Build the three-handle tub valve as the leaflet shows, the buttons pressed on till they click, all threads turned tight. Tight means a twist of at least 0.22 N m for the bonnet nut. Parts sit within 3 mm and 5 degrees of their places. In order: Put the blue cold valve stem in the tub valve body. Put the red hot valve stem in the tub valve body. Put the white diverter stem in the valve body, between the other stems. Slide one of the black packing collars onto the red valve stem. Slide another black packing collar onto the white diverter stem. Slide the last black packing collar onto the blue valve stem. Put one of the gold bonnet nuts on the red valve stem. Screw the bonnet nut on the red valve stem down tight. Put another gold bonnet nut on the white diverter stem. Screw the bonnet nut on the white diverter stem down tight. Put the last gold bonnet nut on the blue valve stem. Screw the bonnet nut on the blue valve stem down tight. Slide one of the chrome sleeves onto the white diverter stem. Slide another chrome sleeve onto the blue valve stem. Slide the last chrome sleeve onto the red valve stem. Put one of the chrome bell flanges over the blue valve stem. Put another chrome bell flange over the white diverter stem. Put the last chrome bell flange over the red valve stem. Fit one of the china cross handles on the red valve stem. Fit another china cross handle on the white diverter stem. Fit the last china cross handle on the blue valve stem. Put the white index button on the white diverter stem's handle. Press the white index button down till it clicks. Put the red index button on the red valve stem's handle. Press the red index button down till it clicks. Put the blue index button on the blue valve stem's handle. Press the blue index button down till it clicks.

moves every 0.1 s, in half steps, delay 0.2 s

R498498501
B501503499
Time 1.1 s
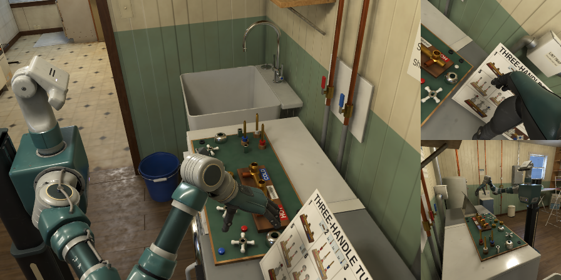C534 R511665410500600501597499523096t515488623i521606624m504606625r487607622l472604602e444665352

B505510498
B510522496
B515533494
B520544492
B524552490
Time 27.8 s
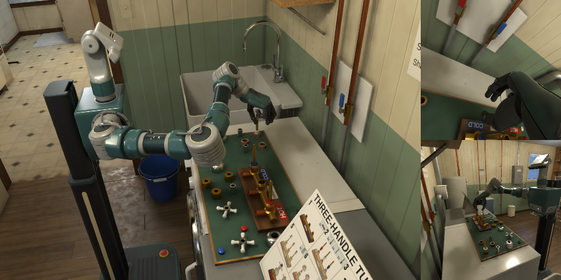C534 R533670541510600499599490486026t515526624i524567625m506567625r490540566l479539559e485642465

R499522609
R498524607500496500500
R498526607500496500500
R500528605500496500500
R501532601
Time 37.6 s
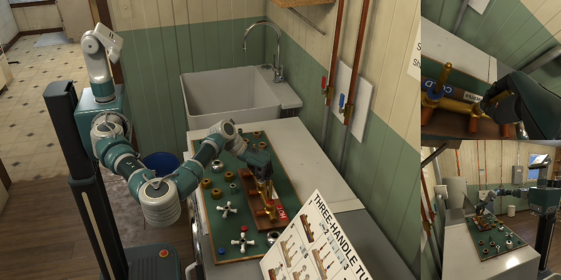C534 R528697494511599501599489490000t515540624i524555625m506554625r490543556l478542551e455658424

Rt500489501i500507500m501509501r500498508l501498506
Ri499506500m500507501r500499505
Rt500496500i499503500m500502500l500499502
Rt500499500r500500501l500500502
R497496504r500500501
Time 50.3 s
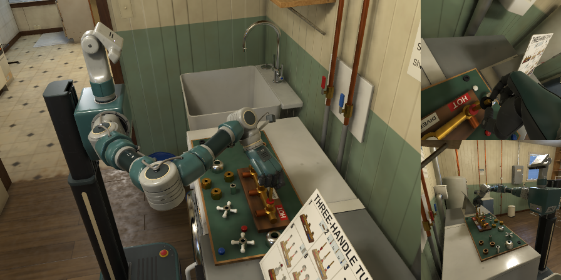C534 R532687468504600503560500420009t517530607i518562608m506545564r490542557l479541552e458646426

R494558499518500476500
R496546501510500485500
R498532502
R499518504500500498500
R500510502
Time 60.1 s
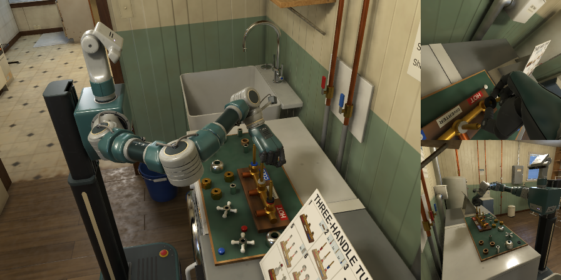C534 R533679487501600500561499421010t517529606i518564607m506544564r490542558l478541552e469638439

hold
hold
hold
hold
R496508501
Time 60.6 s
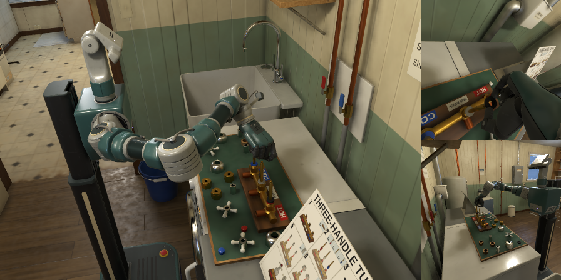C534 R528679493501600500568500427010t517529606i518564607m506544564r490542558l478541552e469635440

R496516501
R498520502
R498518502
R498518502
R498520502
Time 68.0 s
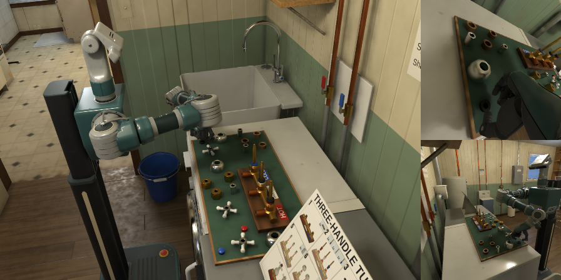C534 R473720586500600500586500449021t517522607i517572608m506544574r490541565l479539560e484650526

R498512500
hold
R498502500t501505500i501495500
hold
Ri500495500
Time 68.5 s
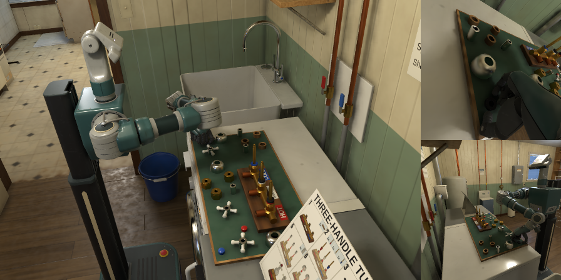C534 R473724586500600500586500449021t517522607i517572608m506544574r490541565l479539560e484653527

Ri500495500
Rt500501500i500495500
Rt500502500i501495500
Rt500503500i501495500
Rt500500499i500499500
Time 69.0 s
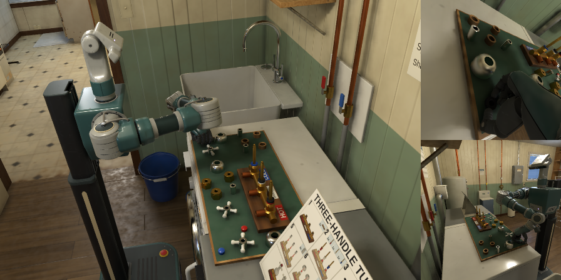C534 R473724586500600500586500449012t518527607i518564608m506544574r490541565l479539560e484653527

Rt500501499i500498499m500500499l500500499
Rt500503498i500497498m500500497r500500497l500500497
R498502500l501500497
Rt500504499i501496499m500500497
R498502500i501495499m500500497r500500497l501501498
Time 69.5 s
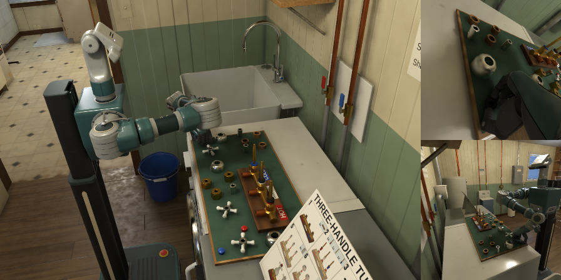C534 R473724586500600500586500449010t517529606i518563608m506544572r490541564l478539558e484653527

Rm500500497l500500498
Rm500500497r500500497l500500498
Rm500500497r500500497l500500498
hold
Rm500500497r499501498l500501498
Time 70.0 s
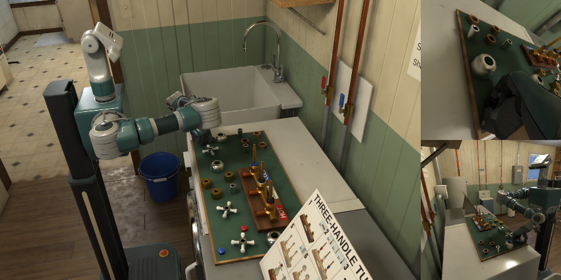C534 R473724586500600501586500449009t517529607i518563608m506544568r491541560l479540555e484653527

hold
hold
R498496500e503508496
R498488500e503510494
R500478500e503508492
R501472496e505502491
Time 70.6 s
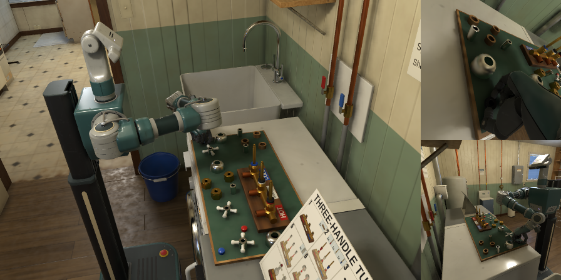C534 R473724586500600500586500449009t517529607i518563608m506544564r490541558l478541552e484654527

R506466489e507492481
R513462480
R525452467
R534446453
R544440438e513430429
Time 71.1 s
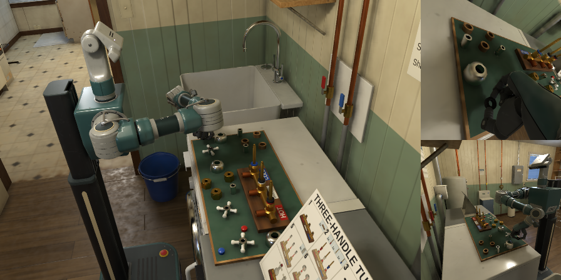C534 R476716583500600501586500449009t517529607i518563608m506544564r490541558l478541552e485653523

R551438431e504398420
R554436427e490378418
R554438425e487406411
R556442424e491444403
R559446422e487456403
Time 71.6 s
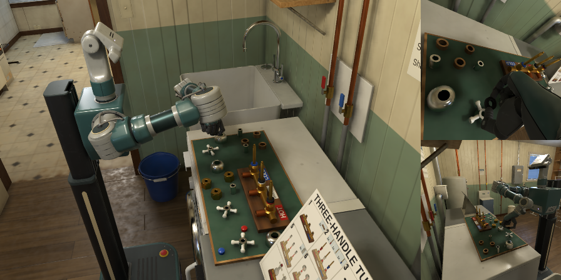C534 R488701567500600501586500449009t517529607i518563608m506544564r490541558l478541552e487633505

R559448420e476450405
R559450420e474460409
R559454420e476480409
R561458420e477492412
R563462419
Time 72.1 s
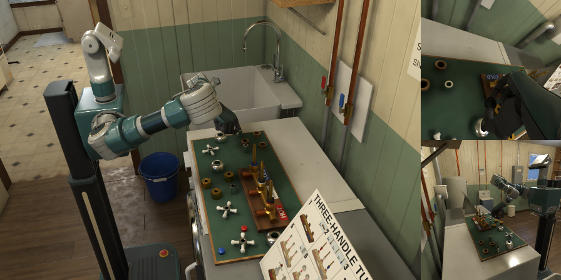C534 R503688547500600500586500450009t517529607i518563608m506544564r490541558l478541552e482620481

R561468418
R559476420
R556482426
R546492438
R533498455
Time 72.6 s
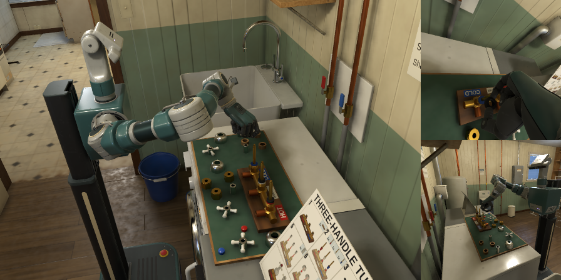C534 R519680526500600500586500449009t517529607i518563608m506544564r490541558l478541552e476620461

R516500476
hold
hold
hold
hold
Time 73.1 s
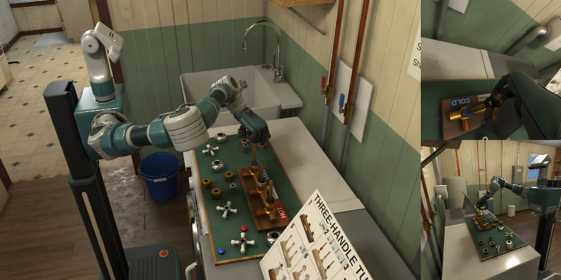C534 R525679518500600500586500449009t517529607i518563608m506544564r490541558l478541552e473622453

R498500502
R497500504
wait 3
R496506501t501502499m500501500r500501499l500501500
R496514501
R496520501
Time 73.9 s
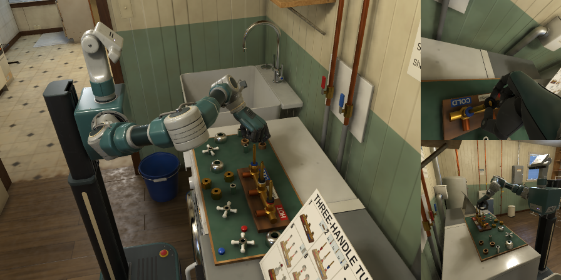C534 R525679518500600500586500449009t517529607i518563608m506544564r490541558l478541552e473622453

R496518501
R496518501
R498520502
R498524502507500497500
R498532502511500494500
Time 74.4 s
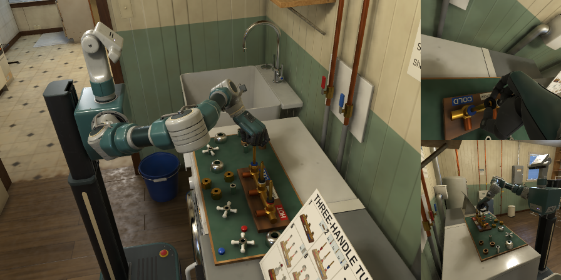C534 R525683518500600500586500449010t518529607i518563608m506545564r490542557l478542552e474624453

R496544499520500489500
R496558499524500486500e490540462
R496562499527500484500e486540459
R496558501524500486500e489540468
R496544501516500490500e493534477
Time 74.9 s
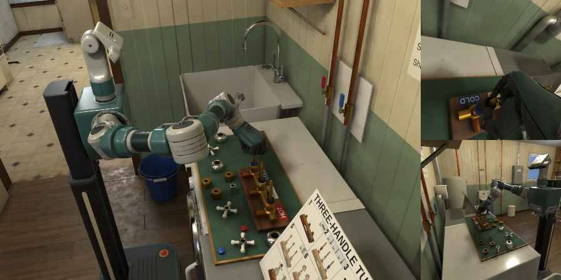C534 R525693519507599512586500449010t518529607i518563608m506545564r490542557l478542552e473630448

R498532502
R497518504
R497512504
R498504502
hold
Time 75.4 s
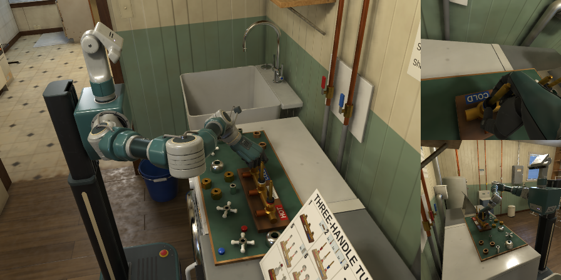C534 R525704519513596523586500450010t519529607i518563608m506545564r490542557l478542552e472637443

hold
Rt500501500i500497499
Rt499500500i500499500
Rt500499500i500501500
Rt500498500i500502500
Rt500497500i500503500
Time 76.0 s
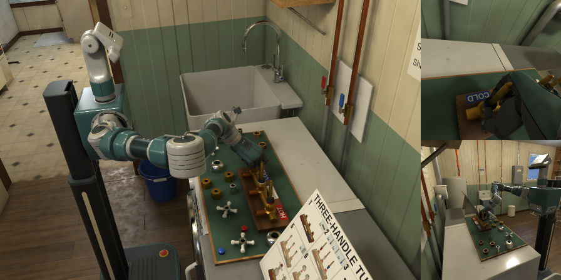C534 R525704519513596523586500450010t519529607i518563608m506545564r490542557l478542552e472637443

Rt500497500i500503500
Rt499494500i499508500m500499504r500498502l500500502
Rt499497500i499506500m500500506r500499504l501498505
Ri499504500m500499507
Rm500500506r500500502l500500503
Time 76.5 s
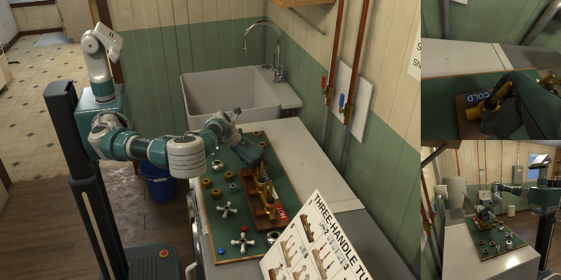C534 R525704519513596523586500450018t518523607i517569608m506544566r490541558l478541553e472637443

R498488502t499500500r500500502l500500502
R498470502r500500502
R498446502
R498428502m500500501r500500502l500500501
R498408502r500500502
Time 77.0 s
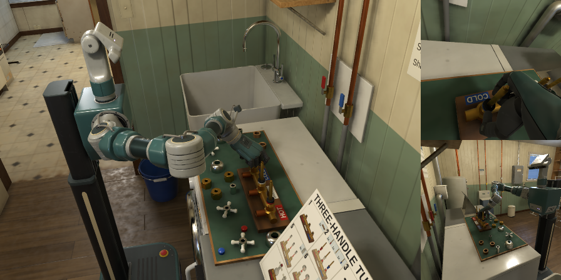C534 R525701519513596523586500449020t517522607i517571608m506544574r490541563l478540558e472636443

R498392502r500500502
R495400503498496502500r500500502l501499501e480456497
R491430505493490503500
R487460504487484506500
R483472505482478509500
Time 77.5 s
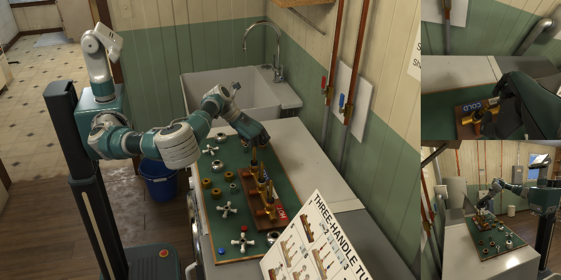C534 R524678519512597523587500451020t517522607i517571608m506544574r490541565l478539559e468627442

R479476507478474509500
R472484508476472509500
R471492508479476507500
R472498508483480505500
R481500505487486504500
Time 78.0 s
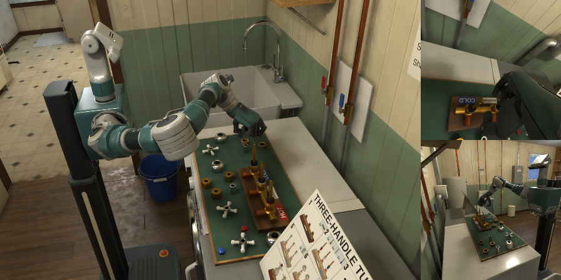C534 R519672519502600507595500469020t517522607i517571608m506544574r490541566l479539560e467622444

hold
R496500501
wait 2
Ri500501502
Rt501495508i500508510m499501511
Rt501483516i501521517m498513534
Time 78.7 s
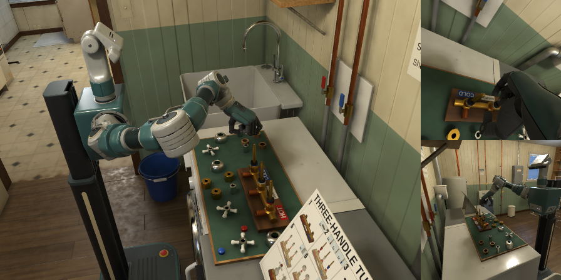C534 R516673520500600500597500477020t517522607i517571608m506544574r490541566l479539560e467620445

Rt501472516i503529514m499544548
Rt499472508i506524505m501558538
Rt498481500i506512499m502548517
Rt497491498i504504499m502526502
hold
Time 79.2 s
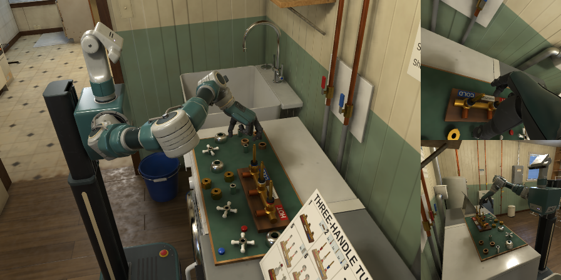C534 R516673520500600500597500477088t517493624i521603625m505590626r490541566l479539560e467620445

Rt499499500
hold
hold
hold
R481500503500508498500t500510501i500494501m500495499
R465504507500518500500t500516501i500489501m500489500
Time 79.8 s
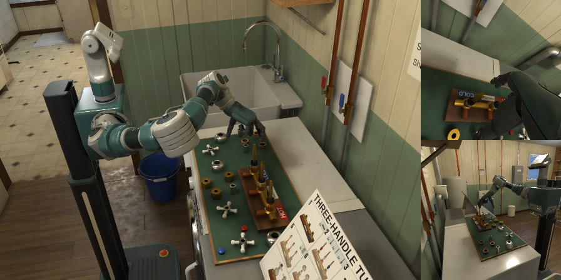C534 R516673520500600500597500477096t515488623i523606624m507606626r490541566l479539560e467620445

R448514508500528500500t500515501i500488501m500488500
R442528509500534500500t500512500i500488500m500487500
R442552507498538500500t500513500i500488500m500488500e519494533
R448572506498540502500t500507500i500489500m500488500e528504541
R467586505498540502500t500507500i501490500m500489500e538520544
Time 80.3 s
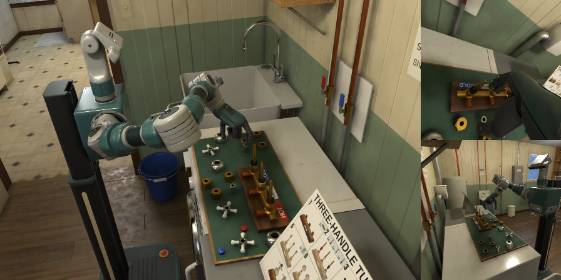C534 R506677521501600501591500458070t515506624i523590626m507591625r490541566l479539560e469619448

R485592504500540500500t500504500i501495500m500495500e542534543
R496592501500538500500i500496500m500496500
R498586502500538500500t500505500i499497500m500497500l500500499
R498568502498532500500t500501500i500499500m500498500l501500500
R498550502498526500500t500506499i500496499m500496499r500500499l500500499
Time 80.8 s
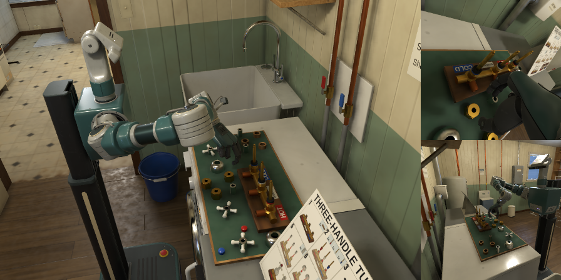C534 R501699521500600501572500430048t515515624i524579626m507579625r490541566l479539560e477624459

R498526502500514500500t500499500i501500500m500501500r500499500l500500501
Rt500498500i500501500
hold
hold
hold
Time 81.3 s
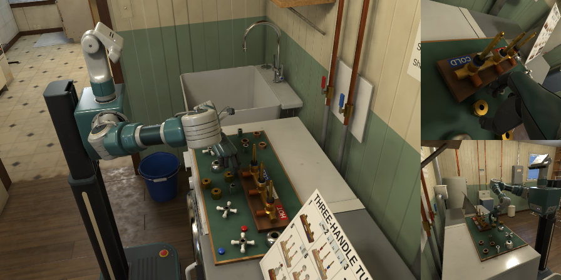C534 R501708521500600500560500420046t515517624i524577625m507578625r490540566l479539560e482630465

R498516502500502500500l500500499
R498530502500504498500i500499500m500499500
R498540502
R498536502
R498530502
R498520502
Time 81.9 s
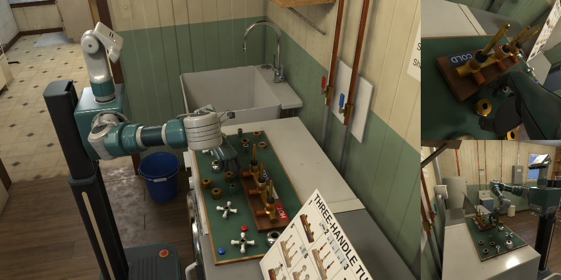C534 R501712521501600501559500419046t515516624i524577625m507577625r490540566l478539559e483633466

R498510502
hold
hold
Rt500503500i500497500m500497500
Rt500505500i500495500m500495500
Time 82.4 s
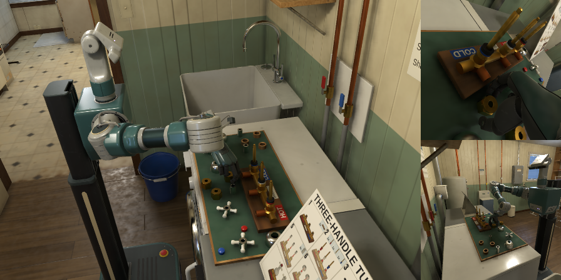C534 R501717521501600501559500419046t515516624i524577625m507577625r490540566l478539559e484636467

Ri500495500
Rt500504500i500495500m500495500
Rt500504500i500495500m500495500
Rt500504500i500495500m500495500
Rt500501500i500495500m500501500
Ri500499500m500499500
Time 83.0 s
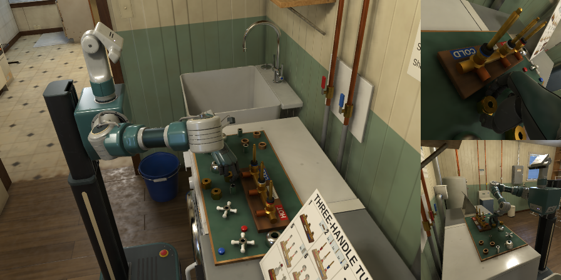C534 R501717521501600501559500419034t515521624i524570625m507571625r490540566l478539559e484636467

Rt501510498i499497499m500495498r500501499l501500499
Rt501518496i499493498m499491497r500500497l501500497
R498496502t502523494i499490497m499489496
R498486502r500500497
R498472502i499489497r500500497l501501498
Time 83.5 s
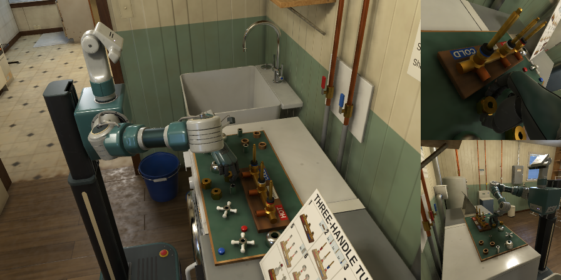C534 R501717521501600501559500419031t515523624i523568625m507569625r490540565l479539558e484636467

R498462500500492500500l501501498
R500454498498482500500r500500497l501501498
R503440492498472500500r500500497l500500498e475460466
R508428487500466500500e463456450
R512420476500462500500r500501497l500500498e452458432
